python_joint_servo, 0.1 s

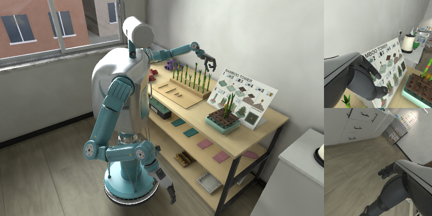R joints -18 27 38 129 25 -82 23, 324 -502 58, 0 -1 -100, 82 -58 0, 96, tips 15 -12 123, 21 106 124, 4 106 125. L joints 36 66 -6 92 94 -62 29, 548 393 269, 14 -70 -70, -98 -18 -2, 12, tips 15 -27 124, 15 -66 125, 7 -43 74. Torso joints 296. Base. Camera 372 -1024 879, -10 81 -57, 99 14 2
right.servo_j([-0.306, 0.469, 0.665, 2.250, 0.435, -1.439, 0.406])
right.gripper.move(0.096)
right.move_thumb(0.015, -0.012, 0.123)
right.move_index(0.021, 0.106, 0.124)
right.move_middle(0.004, 0.106, 0.125)
left.servo_j([0.620, 1.147, -0.111, 1.602, 1.637, -1.079, 0.505])
left.gripper.move(0.012)
left.move_thumb(0.015, -0.027, 0.124)
left.move_index(0.015, -0.066, 0.125)
left.move_middle(0.007, -0.043, 0.074)
torso.move(0.296)
base.move(0.000, 0.000, 0.000)

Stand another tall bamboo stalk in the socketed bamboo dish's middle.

right.servo_j([-0.305, 0.470, 0.663, 2.250, 0.433, -1.441, 0.407])
left.servo_j([0.402, 1.252, 0.085, 1.576, 1.753, -1.071, 0.433])
left.move_thumb(0.015, -0.028, 0.125)
left.move_middle(0.006, -0.043, 0.074)
